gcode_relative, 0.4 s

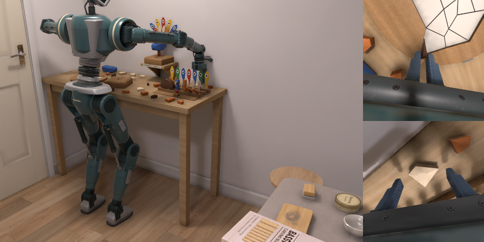R 578 -386 45, 0 0 -100, -40 -92 0, 83. L 383 442 52, 0 -1 -100, -75 67 0, 12. Base. Camera -1440 -1547 643, 78 51 -36, 54 -84 0

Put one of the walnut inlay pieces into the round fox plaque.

T1 G91 G1 X-0.8 Y-0.6 Z-4.6
T2 G91 G1 X0.7 Y1.8 Z-0.9 A0.0 B0.0 C0.2 S9.7
